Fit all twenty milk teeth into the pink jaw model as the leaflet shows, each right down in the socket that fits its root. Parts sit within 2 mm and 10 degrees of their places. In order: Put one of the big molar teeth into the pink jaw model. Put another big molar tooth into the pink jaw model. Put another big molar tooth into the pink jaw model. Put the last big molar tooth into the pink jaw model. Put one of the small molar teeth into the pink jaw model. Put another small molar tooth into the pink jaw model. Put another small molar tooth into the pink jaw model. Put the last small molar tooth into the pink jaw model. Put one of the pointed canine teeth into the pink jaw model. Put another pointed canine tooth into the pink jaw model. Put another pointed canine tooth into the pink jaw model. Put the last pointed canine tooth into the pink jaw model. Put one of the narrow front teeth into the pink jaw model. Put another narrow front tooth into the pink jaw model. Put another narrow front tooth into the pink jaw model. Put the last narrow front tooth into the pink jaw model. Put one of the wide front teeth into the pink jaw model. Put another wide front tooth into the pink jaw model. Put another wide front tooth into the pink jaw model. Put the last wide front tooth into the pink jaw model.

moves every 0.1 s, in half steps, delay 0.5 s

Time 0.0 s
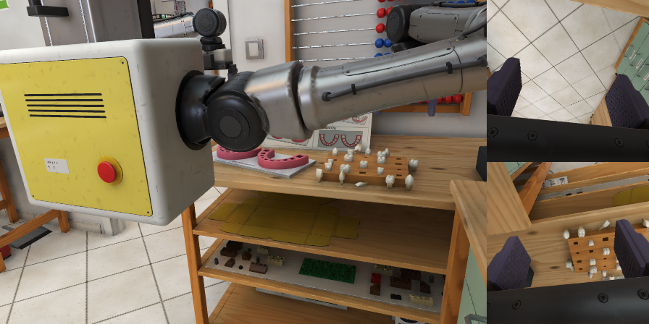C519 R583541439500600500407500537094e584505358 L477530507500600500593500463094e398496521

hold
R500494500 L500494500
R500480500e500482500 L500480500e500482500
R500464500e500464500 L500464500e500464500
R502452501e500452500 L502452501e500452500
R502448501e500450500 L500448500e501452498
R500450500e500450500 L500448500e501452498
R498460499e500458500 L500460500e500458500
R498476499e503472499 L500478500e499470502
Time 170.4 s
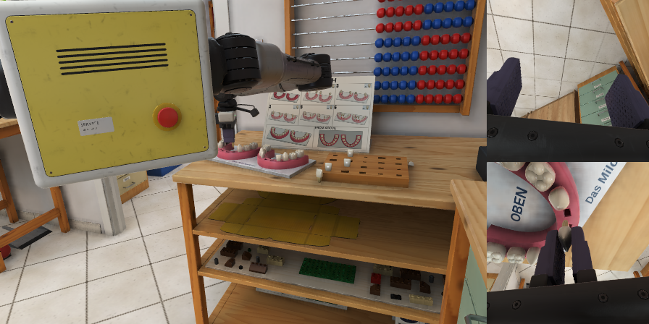C519 R481582558499600500493500400012e549523514 L398515512500600500593500536094e330480469

R499528497
R501526498
R500522500e496502502
R500518500
R500514500
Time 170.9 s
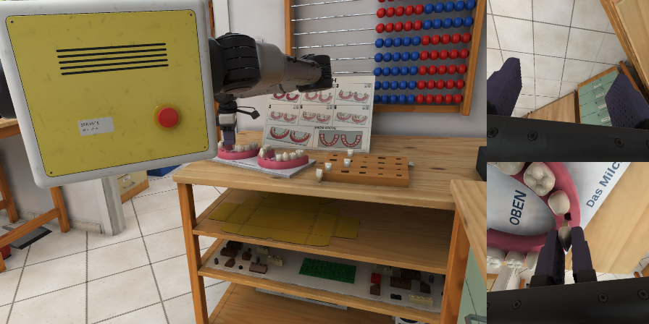C519 R481586557499600500493500400012e549524514 L398515512500600500593500536094e330480469

R500510500
hold
R500500500
hold
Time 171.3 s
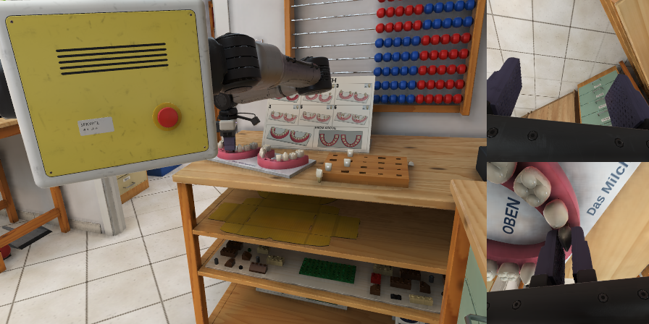C519 R481591557500600500493500400012e548525514 L398515512500600500593500536094e330480469

R500500500500500500510
hold
hold
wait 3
R500496500
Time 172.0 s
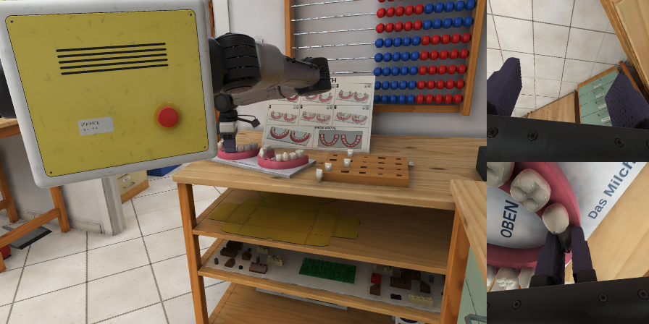C519 R481592557499600500493500400012e548526514 L398515512500600500593500536094e330480469

R500478500
R500456500
R500444500
R503446499498502499532
R517466497498512499500
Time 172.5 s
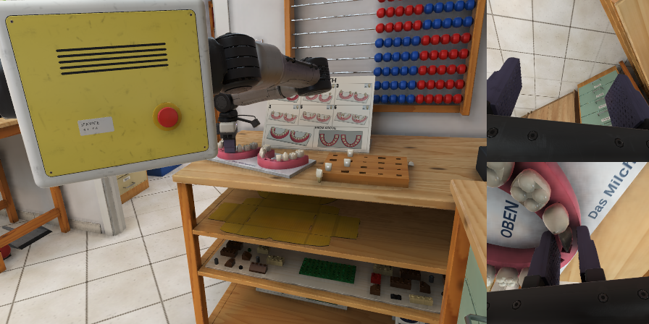C519 R481592557500600500493500400022e548526514 L398515512500600500593500536094e330480469

R536488493500524500500
R573500484500546500500
R606502474500568500500
R628502469500584500500
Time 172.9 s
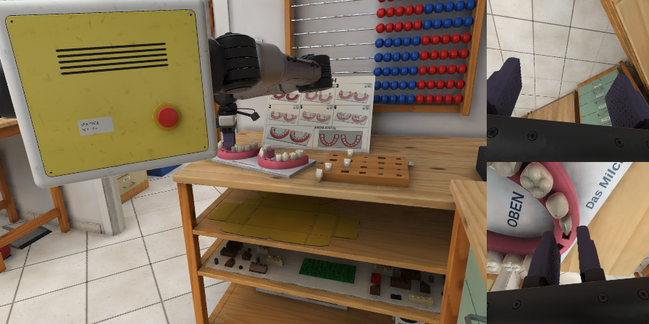C519 R481583557499600500493500400022e549522514 L398515512500600500593500536094e330480469

R636500468500590500500
R641500468500592500500
R642500467500592500500
R642500467500592500500
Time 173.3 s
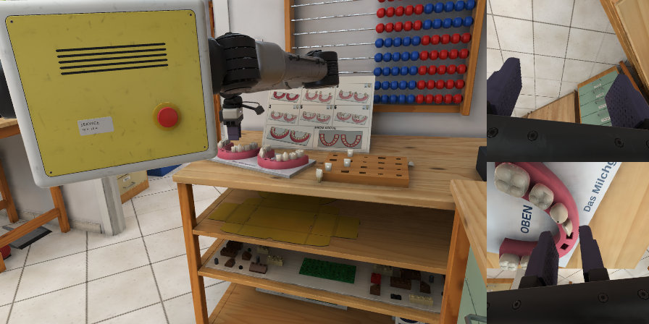C519 R491580555500600500469500405035e559520505 L398515512500600500593500536094e330480469

R642500467500592500500
R641502468498592499500e537468419
R641500468499592502500e529472423
R641500468500592500500e523478429
